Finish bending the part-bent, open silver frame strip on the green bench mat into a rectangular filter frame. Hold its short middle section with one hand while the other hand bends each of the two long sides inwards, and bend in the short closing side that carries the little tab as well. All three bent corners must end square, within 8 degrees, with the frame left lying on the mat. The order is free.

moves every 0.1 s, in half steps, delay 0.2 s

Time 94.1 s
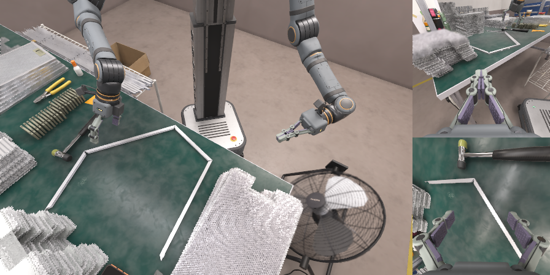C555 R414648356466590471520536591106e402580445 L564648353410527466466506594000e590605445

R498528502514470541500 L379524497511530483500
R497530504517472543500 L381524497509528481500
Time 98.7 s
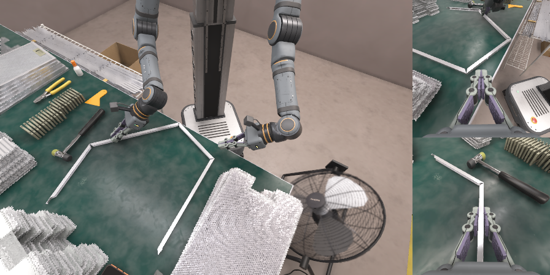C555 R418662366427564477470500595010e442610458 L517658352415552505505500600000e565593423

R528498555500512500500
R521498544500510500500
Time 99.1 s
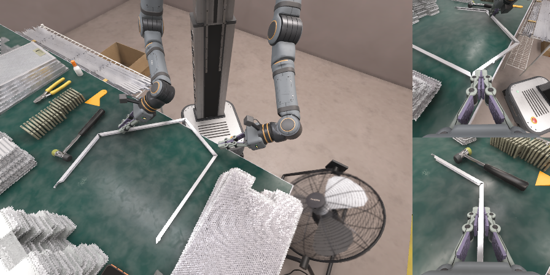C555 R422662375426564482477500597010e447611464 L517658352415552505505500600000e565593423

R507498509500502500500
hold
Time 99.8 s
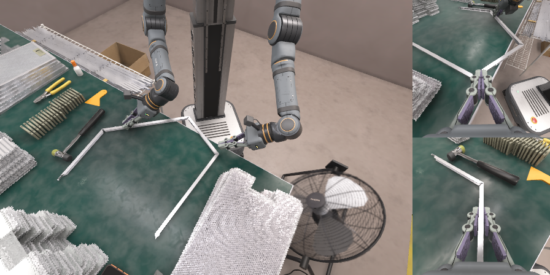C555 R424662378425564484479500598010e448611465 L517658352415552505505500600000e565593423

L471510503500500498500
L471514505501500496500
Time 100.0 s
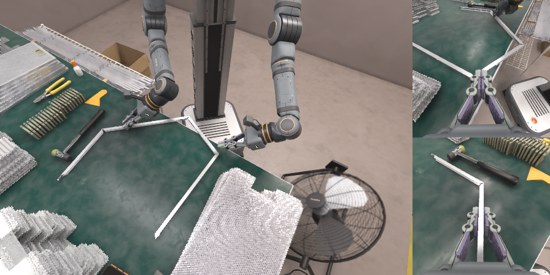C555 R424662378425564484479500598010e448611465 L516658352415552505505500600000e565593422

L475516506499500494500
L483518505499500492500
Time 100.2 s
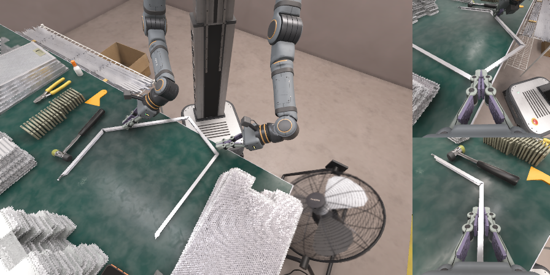C555 R424662378425564484479500598010e448611465 L513659352415553505506500600000e564591421

L491516503499500492500
L495512503499500492500
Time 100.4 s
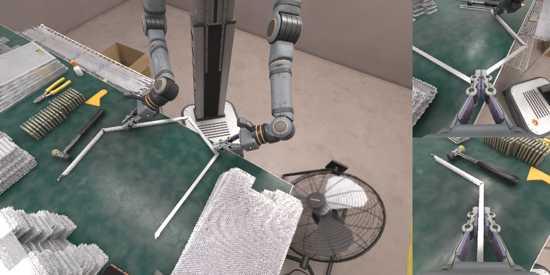C555 R424662378425564484479500598010e448611465 L511661352416554505506500600000e563591421

hold
L499512504
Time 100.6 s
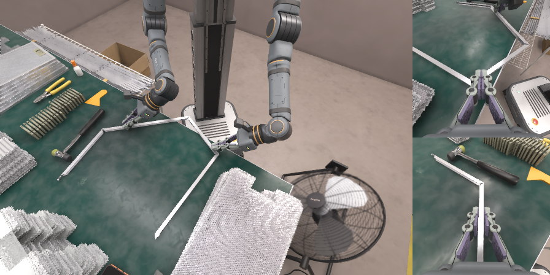C555 R424662378425564484479500598010e448611465 L510662352417556505506500600000e563590420

hold
R500498500
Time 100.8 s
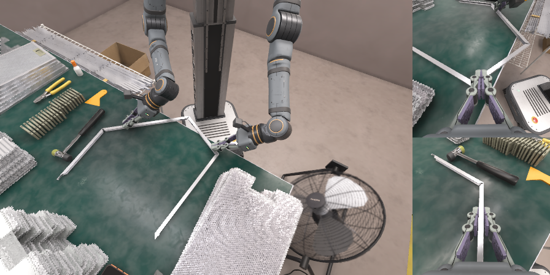C555 R424662378425564484479500598010e448611465 L510662352418557505506500600000e562590420

hold
hold
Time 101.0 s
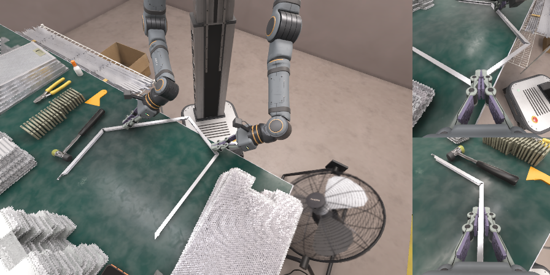C555 R424662378425564484479500598010e448611465 L510662352418557505506500600000e563589419

hold
R501498494500496500500
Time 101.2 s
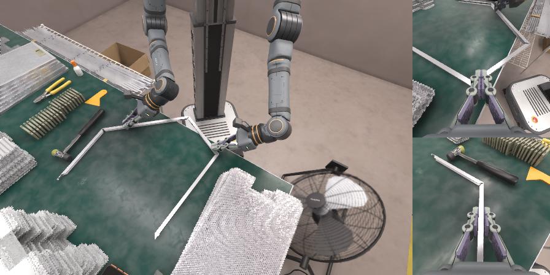C555 R424662378425564484479500598010e448611465 L510662352418557505506500600000e563589419

R505498485500492500500
R509498471500486500500
R515500458500478500500
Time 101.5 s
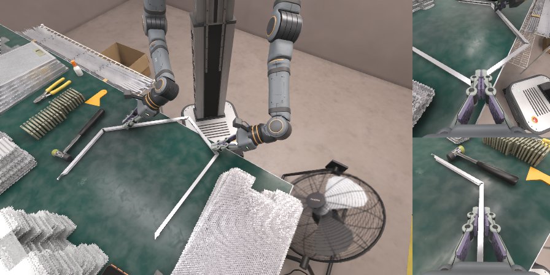C555 R424662378425564484479500598010e449611464 L510662352418557505506500600000e563589419

R521500445500472500500
R527498435500468500500
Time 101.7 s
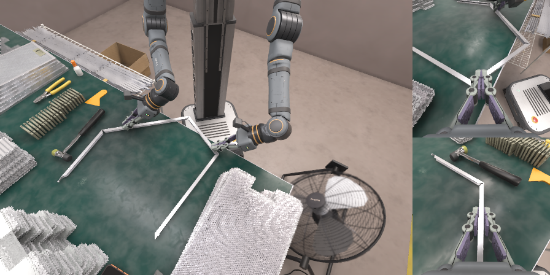C555 R425662376426564481475500597010e449611464 L510662352418557505506500600000e563589419

R531498432500464500500
R533498434498464498500
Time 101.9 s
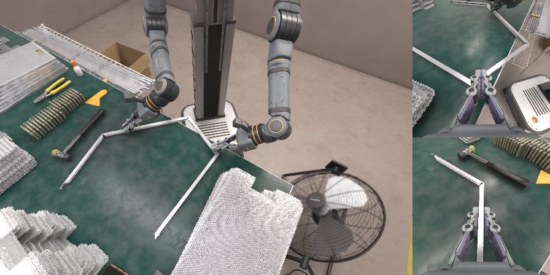C555 R426662371427564475468500595010e450612462 L510662352418557505506500600000e563589419

R532498442498468498500
R528498452498474498500
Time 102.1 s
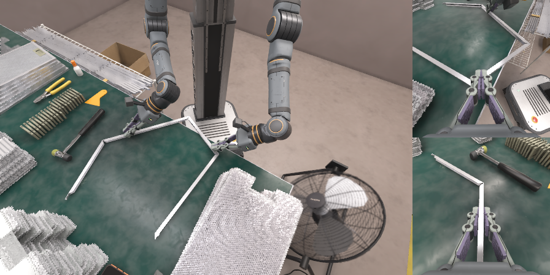C555 R428662366430564469459499591010e451612461 L510662352418557505506500600000e563589419

R522498465500480498500
R516500478
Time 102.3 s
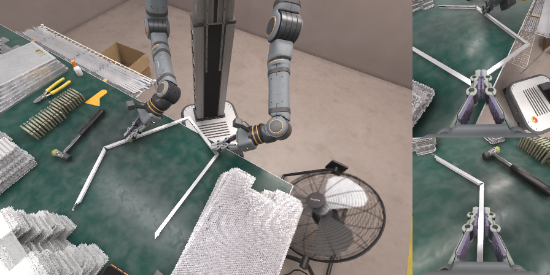C555 R431662361433564463451500587010e452612460 L510662352418557505506500600000e563589419

hold
hold
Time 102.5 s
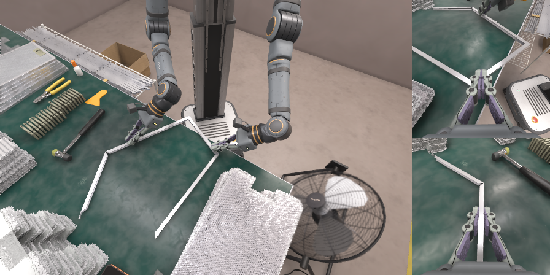C555 R432662358435564459447500585010e452613460 L510662352418557505506500600000e563589419

R502498498500498500500
hold
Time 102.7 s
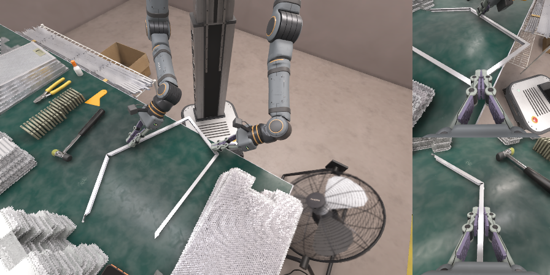C555 R433662358436564458445500584010e452613459 L510662352418557505506500600000e563589419

hold
hold
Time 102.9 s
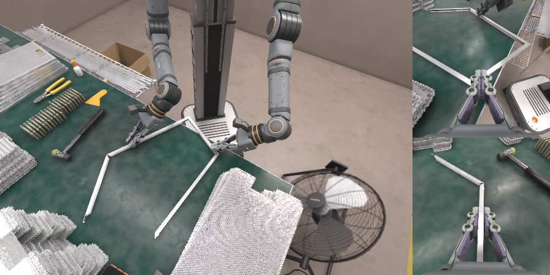C555 R433662357436564458445500584010e452613459 L510662352418557505506500600000e563589419

hold
hold
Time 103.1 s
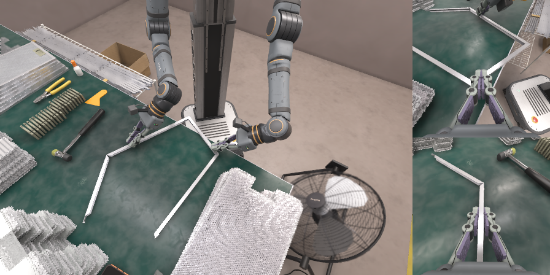C555 R433662357436564458445500583010e452613460 L510662352418557505506500600000e563589419

hold
R502500498
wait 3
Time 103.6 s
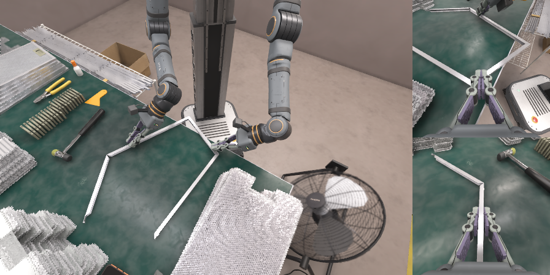C555 R433662357436564458445500583010e452613459 L510662352418557505506500600000e563589419

R500498500500500500534
hold
hold
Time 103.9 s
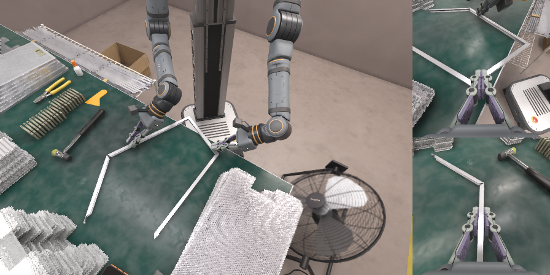C555 R433662357436564458445500583010e452613459 L510662352418557505506500600000e563589419

R500500500
hold
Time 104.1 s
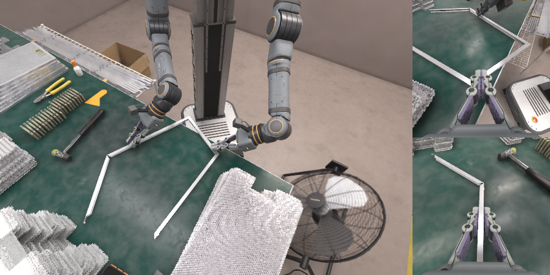C555 R433662357436564458445500583017e452613459 L510662352418557505506500600000e563589419

hold
R500498500
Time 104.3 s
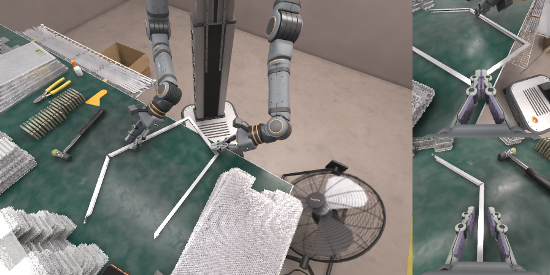C555 R433662357436564458445500583042e452613459 L510662352418557505506500600000e563589419

R500494500
R499488496
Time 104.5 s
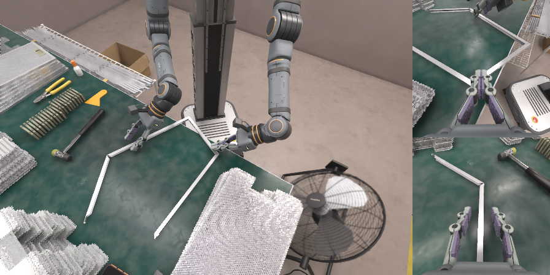C555 R433662357436564458445500583044e452613459 L510662352418557505506500600000e563589419

R492480485498498498500
R485474467499494494500
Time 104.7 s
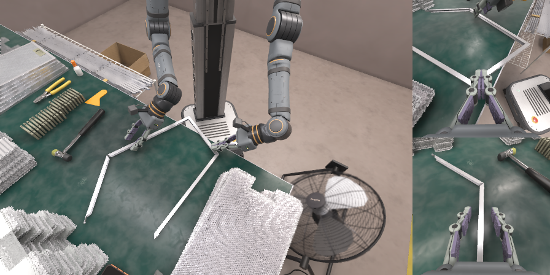C555 R433662357436564458445500583044e452613459 L510662352418557505506500600000e563589419

R473470439500490490500
R463472413500484486500
